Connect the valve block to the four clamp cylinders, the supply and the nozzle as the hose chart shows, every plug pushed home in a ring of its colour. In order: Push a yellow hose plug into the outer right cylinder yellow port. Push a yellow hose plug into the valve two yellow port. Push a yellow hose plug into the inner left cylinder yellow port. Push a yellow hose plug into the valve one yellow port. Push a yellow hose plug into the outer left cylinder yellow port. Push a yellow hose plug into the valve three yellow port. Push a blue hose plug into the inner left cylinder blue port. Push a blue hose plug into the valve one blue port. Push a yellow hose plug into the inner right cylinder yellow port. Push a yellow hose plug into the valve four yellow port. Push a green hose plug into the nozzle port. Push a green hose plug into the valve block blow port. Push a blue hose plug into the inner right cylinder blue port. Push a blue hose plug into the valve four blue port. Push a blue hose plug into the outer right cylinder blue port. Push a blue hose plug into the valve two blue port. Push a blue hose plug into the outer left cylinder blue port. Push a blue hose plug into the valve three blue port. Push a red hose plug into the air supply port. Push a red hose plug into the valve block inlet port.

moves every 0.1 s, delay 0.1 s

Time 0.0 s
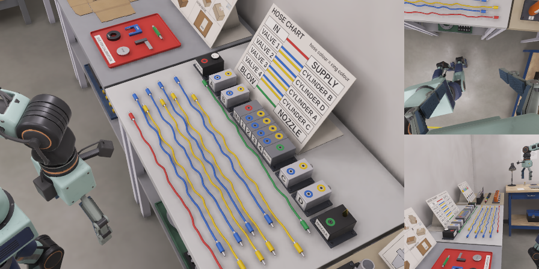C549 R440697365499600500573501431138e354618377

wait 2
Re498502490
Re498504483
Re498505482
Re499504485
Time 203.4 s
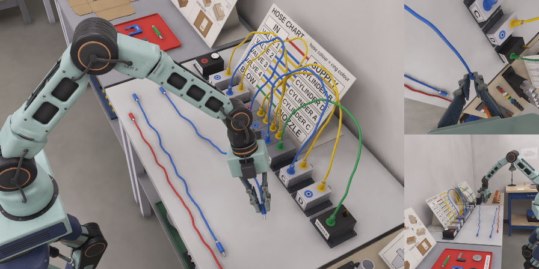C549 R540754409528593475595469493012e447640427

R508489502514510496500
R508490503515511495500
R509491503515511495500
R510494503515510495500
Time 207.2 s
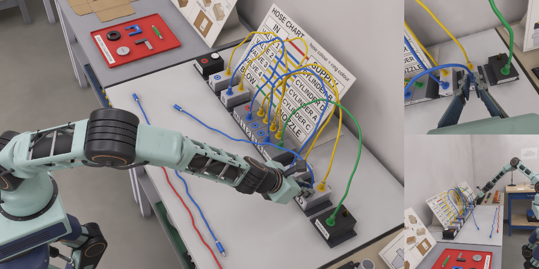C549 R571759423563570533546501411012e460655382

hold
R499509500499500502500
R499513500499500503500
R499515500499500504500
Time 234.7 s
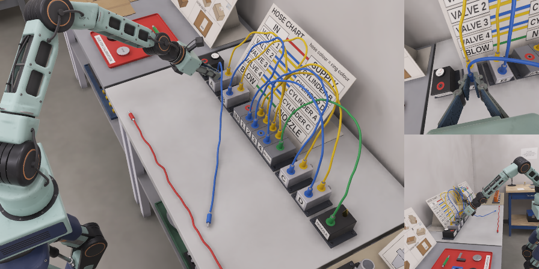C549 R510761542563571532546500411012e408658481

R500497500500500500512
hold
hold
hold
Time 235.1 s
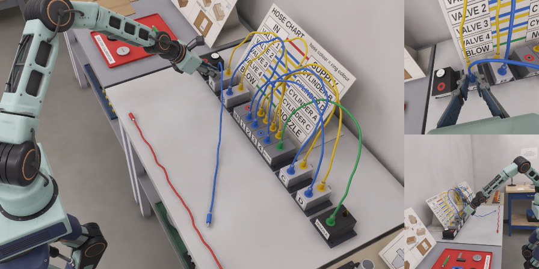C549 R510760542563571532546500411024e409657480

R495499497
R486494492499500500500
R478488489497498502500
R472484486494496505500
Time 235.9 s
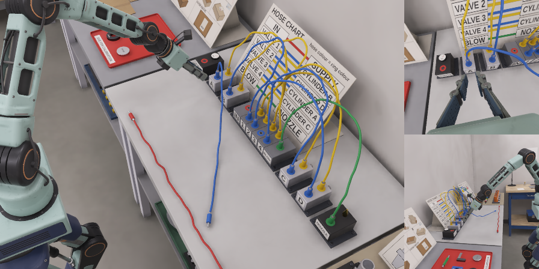C549 R496753533553580526553492415024e406643469

R504497458485492511500
R506498456485492511500
R508498455486492511500
R507499457486492510500
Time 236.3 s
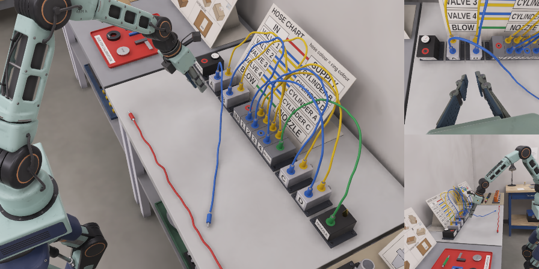C549 R497751515538592513564484425024e417636457

R507499457485493510500
R507500457485493510500
R507501457486492510500
R506502456486492511500
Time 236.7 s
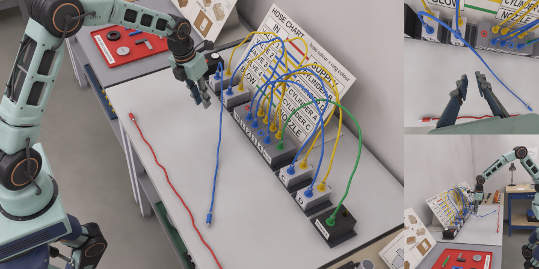C549 R500750496523597497575480437024e425636451

R506503456486493510500
R506506455485493510500e514511503
R506509454485492510500
R506510455486492510500
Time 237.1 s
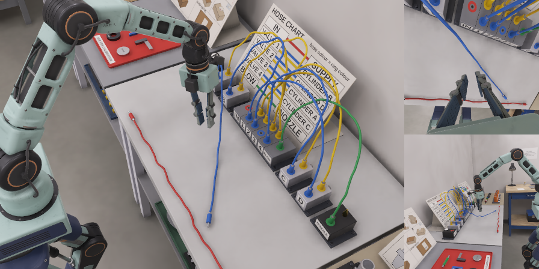C549 R502751477510597478585481451024e432639450

R506511452486492510500
R506511453485492509500
R505511453485492509500
R505511453485493510500
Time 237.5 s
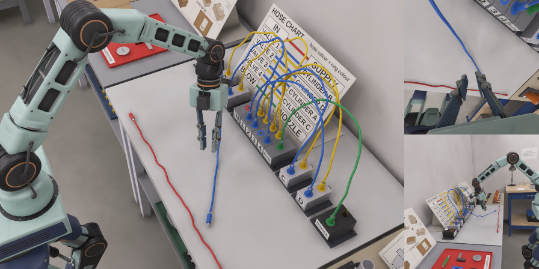C549 R505756457500591459593485466024e439645451

R505512454486493509500
R504513457487492509500
R501515460488493508500
R500517466489494507500
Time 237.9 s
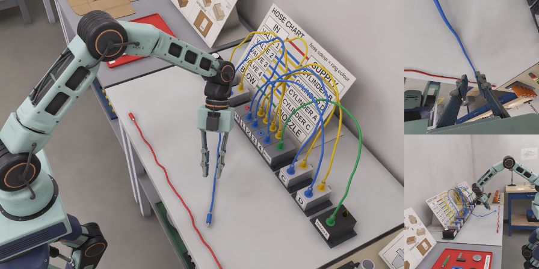C549 R507761437493580440598494480024e446652452

R499516475492496505500
R499512485495497503500
R499507493497498502500
R500503498
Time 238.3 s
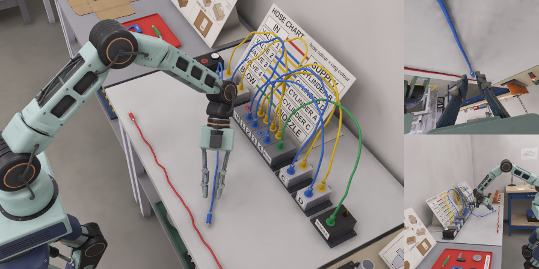C549 R507767425491571431599500486024e451659453

hold
hold
hold
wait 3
R498502489
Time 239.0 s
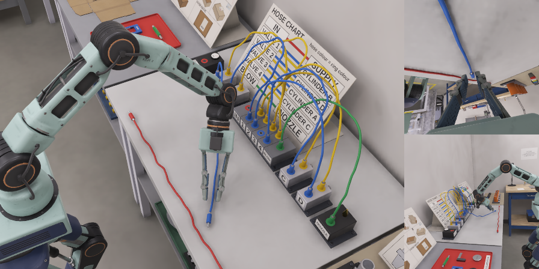C549 R507768425491571430599500487024e451659454

R496504478500499500500
R495506474
R496508477500499500500
R498510485
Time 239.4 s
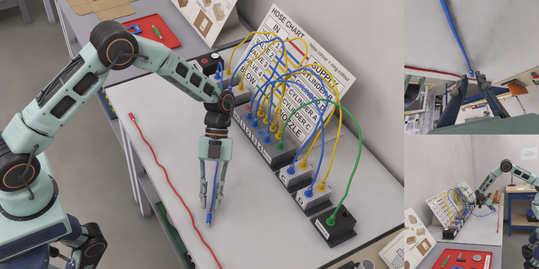C549 R505770417491571430599500488024e451658452

R499511494
R500510499
R500507500
R500504500
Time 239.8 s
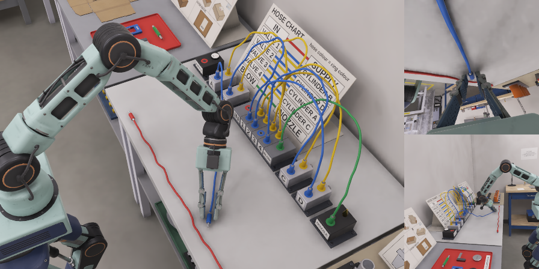C549 R505774413492570430599500489024e453659451

R500504500500499500476
hold
hold
R502503500501500500500
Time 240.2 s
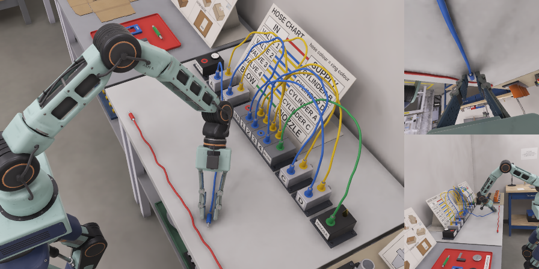C549 R504774413492570429599501489019e453660452

R502503500
hold
hold
hold
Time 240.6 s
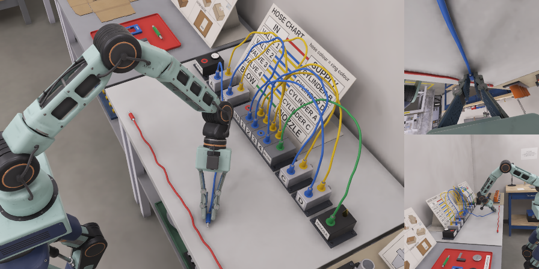C549 R504774413491570429599501489012e453660451

R502489501505502496500
R503476502510505493500
R503470506513507491500
R505474511514507491500
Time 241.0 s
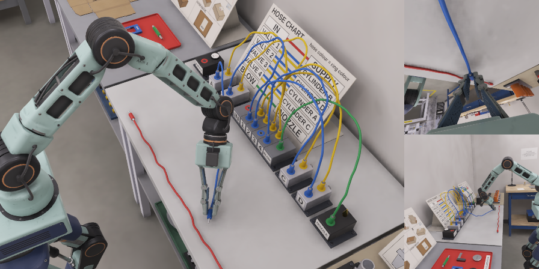C549 R505768414494577437599495484012e450653448

R508479517514508491500
R508484519514508491500
R508485520515508490500
R508486520515508490500
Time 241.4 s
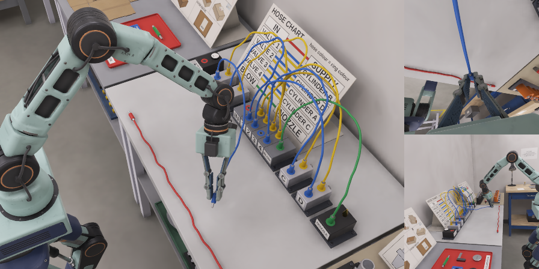C549 R508759422499589455595486470012e444641439

R508486520515508490500
R508486520515508490500
R507486520515508490500
R507487520515508490500
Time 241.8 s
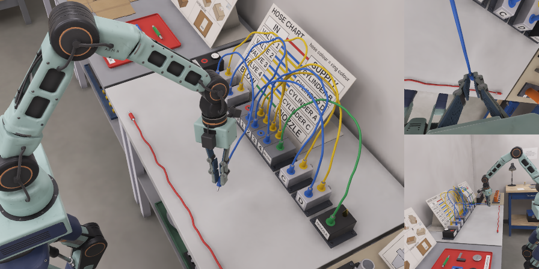C549 R512753430509597476587480455012e437634432

R508489521515508490500
R508491523515508490500
R508494526515508490500
R509497528514507490500
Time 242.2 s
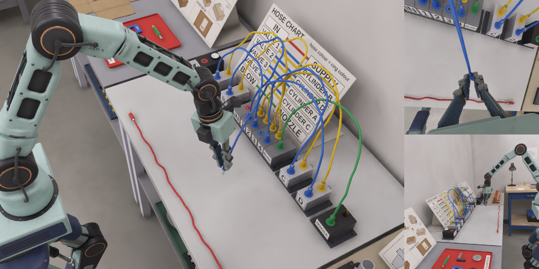C549 R515749440522597496578480440012e431629427

R510499529514507489500
R510500531515508489500
R510500531516508490500
R510501532515507490500
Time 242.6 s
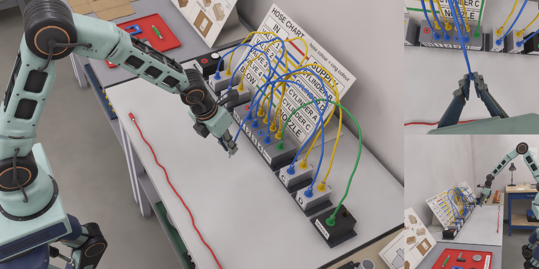C549 R519748453538592512567482427012e429627425

R510502531515507490500
R511502531515508490500
R516503527514508490500
R521506525513507491500
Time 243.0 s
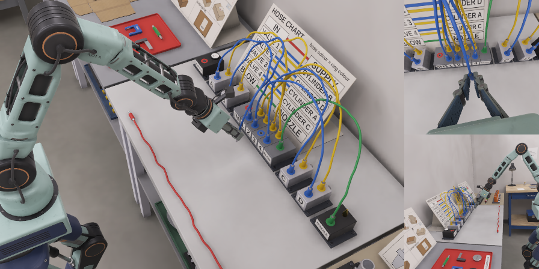C549 R524749466553581526555490417012e432628423

R527509522512505492500
R532510519510504493500
R530510515508503494500
R523510512505502496500
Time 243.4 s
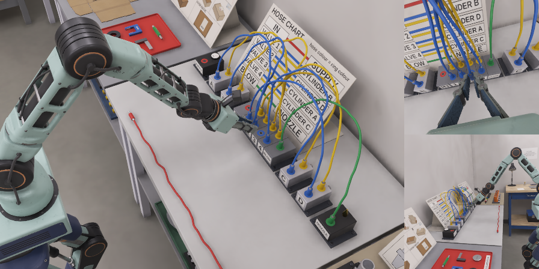C549 R536753476564570533547499412012e444635421

R515507508503501498500
R509504505
hold
hold
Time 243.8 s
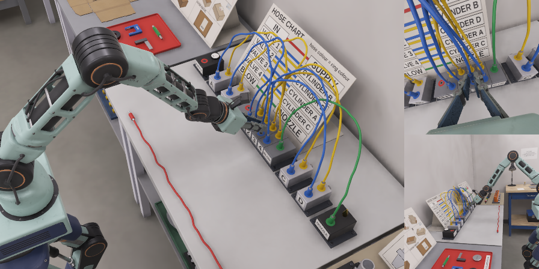C549 R542756479566567535546501411012e451641421

R500501500
hold
hold
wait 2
R500503500
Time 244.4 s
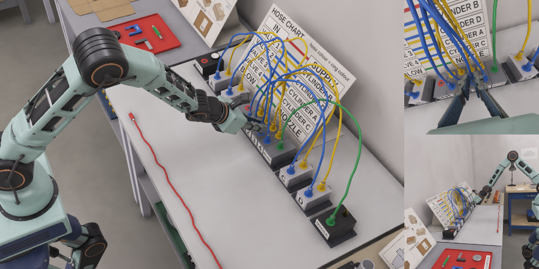C549 R542756479566567535546501411012e451641421

R499505501
R500506501
R500506501
R500505500
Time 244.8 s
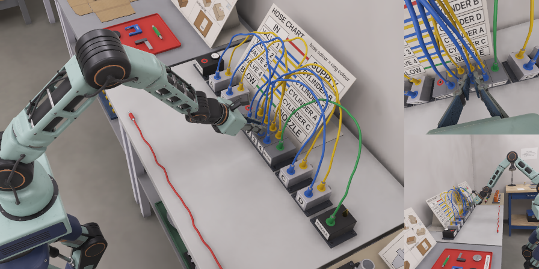C549 R542758479566567535546501411012e452643421

R499506499
R499507499
R499507499
R499507500
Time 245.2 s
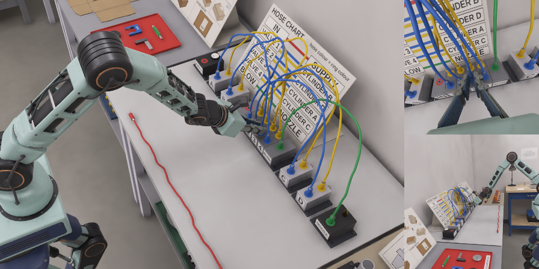C549 R542759479567566535546501411012e453644421

hold
R499504500499500501500
hold
hold
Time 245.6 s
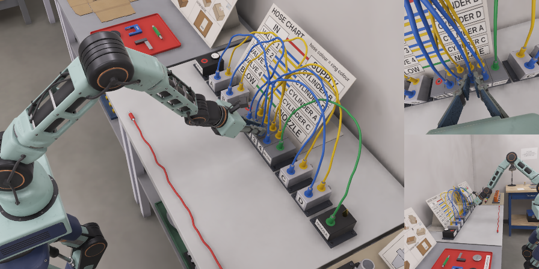C549 R542760479567566535546500411012e453644421

R499508499499500503500
R498513499498500504500
R498515499
R497517499
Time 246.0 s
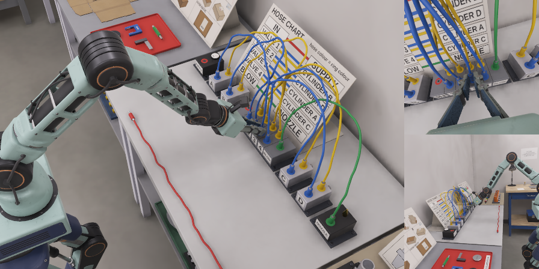C549 R542760479566567534546500411012e454644422

R497517498499500503500e507507498
R497513498500500502500
R498507499500500501500
R499501500
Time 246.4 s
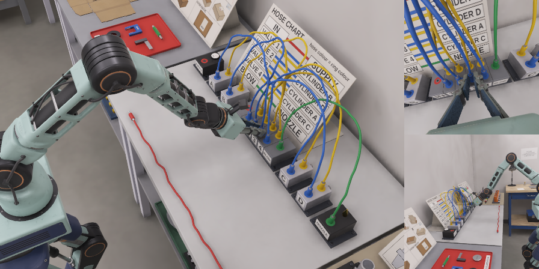C549 R542761479567565535546500411012e455645420

R500499500
R500498500
hold
hold
R500498500500500500512
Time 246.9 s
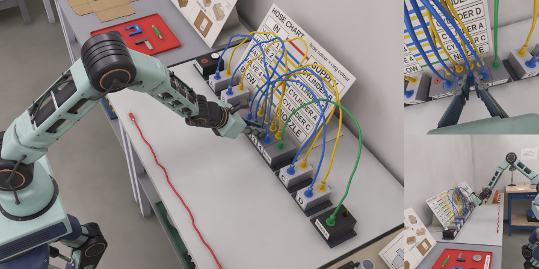C549 R542761479566567534546500411012e454645421

hold
hold
R499500500
hold
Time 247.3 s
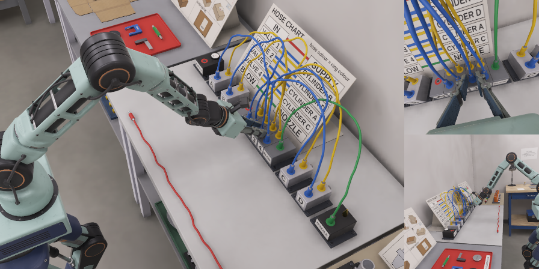C549 R542761479566567534546500411024e454644421

hold
R495498497
R487494493501501501500
R479489489502503503500
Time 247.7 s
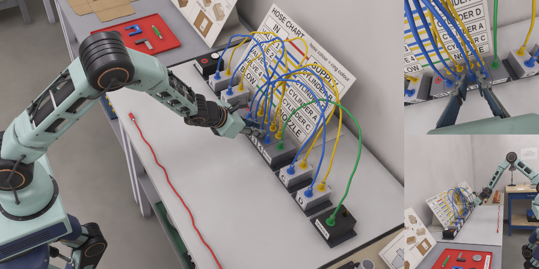C549 R539760478566567534545501411024e452642420

R473486486502505507500
R471485487503507511500
R471485489504509514500
R471489494504510515500
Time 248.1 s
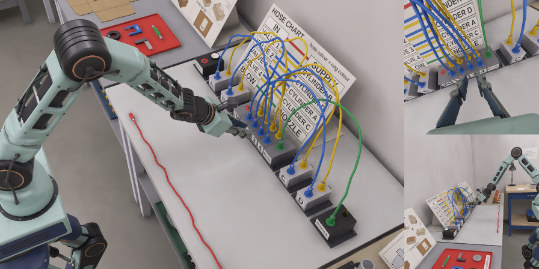C549 R529754473560573532537509408024e444635418

R472493502505510516500
R473496507505510516500
R475498508505510516500
R474498509505511515500
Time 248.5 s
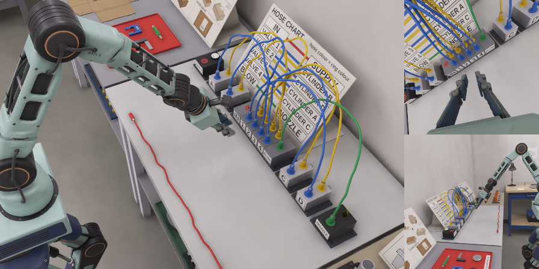C549 R515751473545585529517524404024e430628427

R474499508504511515500
R474499508504510516500
R475499507504510516500
R475500507504510515500
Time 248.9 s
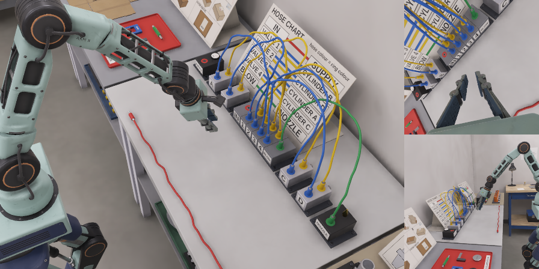C549 R505750476531591529497531405024e424627432

R474500507505510515500
R474501507505510515500
R473501506505510516500
R473503507505510516500
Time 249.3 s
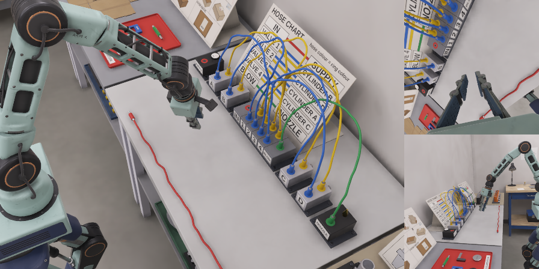C549 R494750479515594531475534409024e422626433

R473504507505510516500
R472507507505510515500
R472508507505510515500
R471509507505510515500
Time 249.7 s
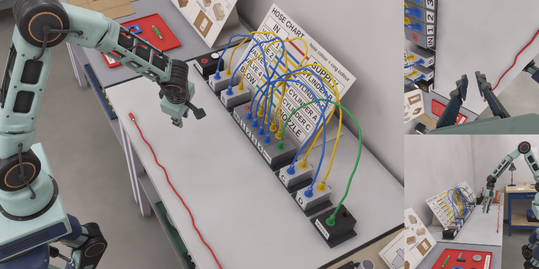C549 R480753483497593538451531419024e424627433

R471509507505510516500
R471509507505509515500
R471509507505509515500
R470509506505510515500
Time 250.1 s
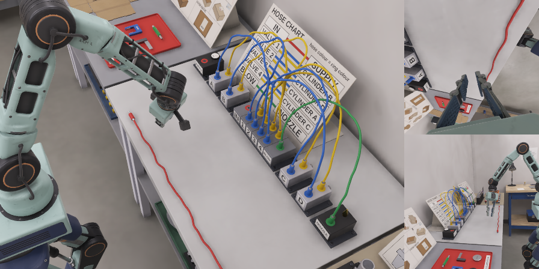C549 R467757486482587546433523430024e427628433

R470509507505510516500
R471510507505510515500e509507506
R471512508504510515500e511509507
R475513510504509513500
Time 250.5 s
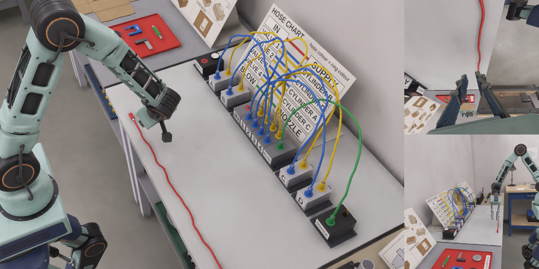C549 R456760488473580554420512441024e430630434

R480516513504508512500
R486516513503506510500
R491512510502504506500
R496507506502502503500
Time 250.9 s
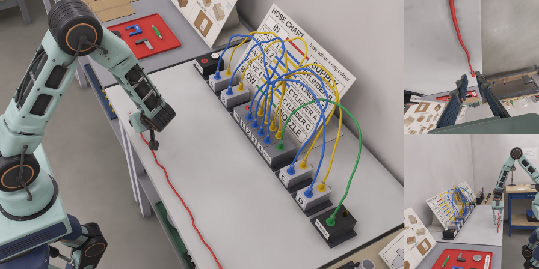C549 R448767493466572561413501451024e437635438

hold
R500500500500500500500
hold
hold
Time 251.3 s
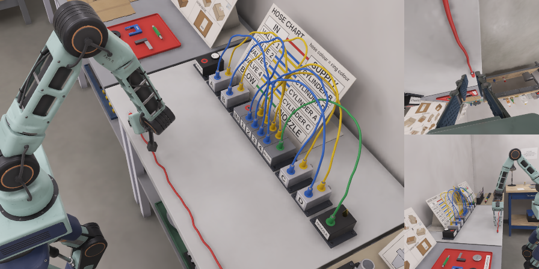C549 R447768494466571562412500452024e439637438

hold
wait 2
R495502510
R490505519500501501500
R487507523
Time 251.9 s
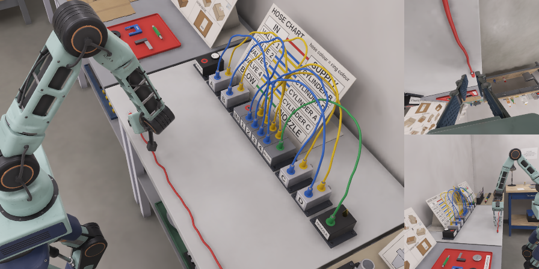C549 R446768496466571562413500452024e438637439

R489508520
R493509512500501500500
R497511505
R499510501
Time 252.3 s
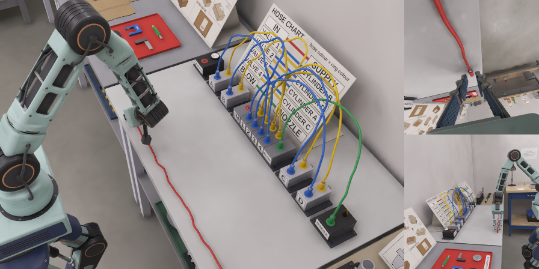C549 R442772504466571562412499453024e439640444

R500507500500500500500
R500504500
R500504500499500500490
R500504500499500500490
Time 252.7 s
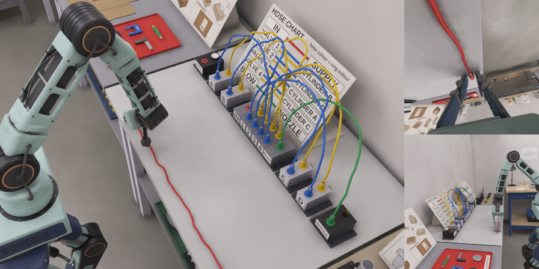C549 R442774504466570562412499453024e441642445

R500504500500500499490
R500504500500500499481
hold
R501503500499500500500
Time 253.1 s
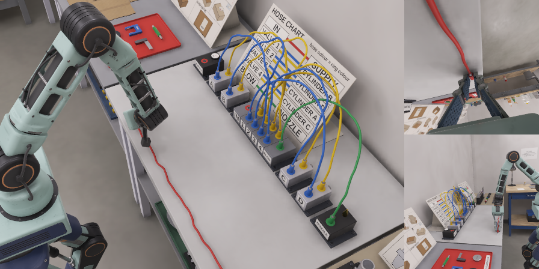C549 R441774504466570563412499453013e441642445

hold
hold
hold
hold
R502490502498497494500
